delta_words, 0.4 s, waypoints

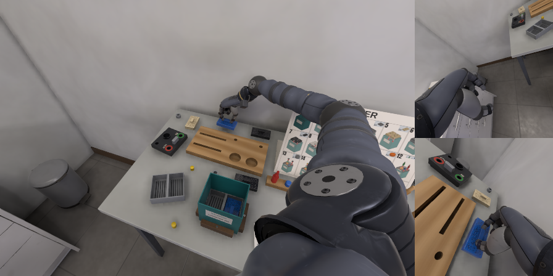R 93 544 651, 0 100 0, -89 0 45, 14, tips 15 27 124, 15 67 126, 7 44 67, -10 41 60, -21 40 55. L -499 326 -62, 0 100 0, 15 0 -99, 22, tips 15 -21 124, 15 -73 125, 6 -43 74, -10 -41 66, -21 -39 59. Base. Head -40 46. Camera 618, 0 72 70, 100 0 0

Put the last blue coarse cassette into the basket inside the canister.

R left 61 up 28 near 69 cw 1 close 14t501512497i502489497m500500496r500501496l500501498 L right 0 tipaway 0 close 1t500500500i500500500m500500499r500500500l500500500 B500500500 E500500
